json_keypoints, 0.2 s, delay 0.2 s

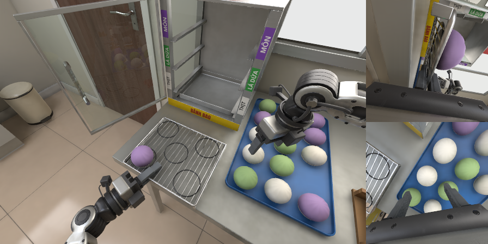R 392 -238 98, 10 4 -99, 33 -95 0, 79. L 359 78 30, 69 -72 1, -1 0 100, 5. Base. Head 0 47. Camera 120 0 490, 68 0 -73, 0 -100 0
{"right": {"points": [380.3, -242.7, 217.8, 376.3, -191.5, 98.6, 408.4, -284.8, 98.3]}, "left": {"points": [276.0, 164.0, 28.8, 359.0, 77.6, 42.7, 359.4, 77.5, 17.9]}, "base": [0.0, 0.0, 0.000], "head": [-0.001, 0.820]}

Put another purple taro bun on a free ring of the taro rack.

{"right": {"points": [408.7, -345.1, 217.3, 408.7, -292.9, 98.5, 438.9, -386.9, 98.2]}, "left": {"points": [276.0, 163.9, 28.8, 359.0, 77.5, 41.3, 359.4, 77.3, 21.4]}, "base": [-0.3, 0.0, 0.000], "head": [-0.004, 0.819]}
